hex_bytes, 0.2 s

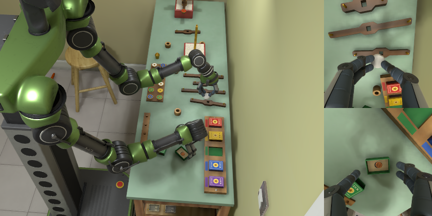R 95 1449 940, 0 100 0, 66 0 -75, 82, tips 0 -50 146, 12 49 147, -12 49 147. L 231 1417 1257, 0 100 0, 95 0 -32, 15, tips 0 15 145, 12 -16 147, -12 -17 147. Base. Camera 2259, 0 77 63, 100 0 0

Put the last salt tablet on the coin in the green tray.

7FA7FB8E08008008006768008008008007EE7FF8007EC800800800800800800800FFF800800800800800800800800800800800800
